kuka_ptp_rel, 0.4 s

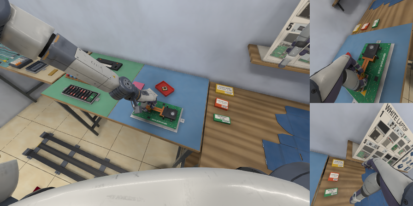R joints 137 82 -100 120 -106 115 -103, 410 -449 367, 0 0 -100, 62 -79 0, 96, tips 15 -12 123, 21 106 124, 4 106 125, -13 107 122, -28 104 102. L joints 120 10 -147 114 10 -9 109, 455 -6 61, 0 0 -100, -43 90 0, 10, tips 15 -29 124, 15 -65 126, 7 -43 74, -10 -40 66, -22 -39 60. Torso joints 682. Base. Head -5 54. Camera 123 -6 564, 59 -5 -81, -9 -100 0

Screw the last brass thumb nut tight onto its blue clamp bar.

R: PTP_REL {A1 0.01, A2 -0.05, A3 0.00, A4 0.02, A5 0.03, A6 0.03, A7 0.06}
L: PTP_REL {A1 -0.03, A2 -0.39, A3 1.25, A4 2.41, A5 9.26, A6 -7.98, A7 -0.96}
